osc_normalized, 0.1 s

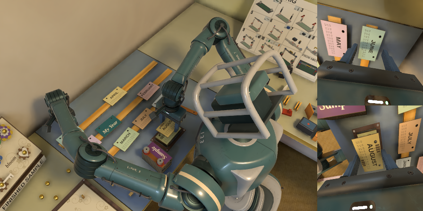R 297 -17 82, 0 -1 -100, 100 1 0, 59. L 612 242 42, 0 0 -100, 100 -2 0, 67. Base. Camera -52 549 1055, 36 -50 -79, -79 -61 3

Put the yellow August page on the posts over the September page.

[0.000, 0.000, 0.000, 0.000, 0.000, 0.000, -0.06, 0.000, 0.000, 0.000, 0.000, 0.000, 0.000, -0.22, 0.000, 0.000, 0.000]
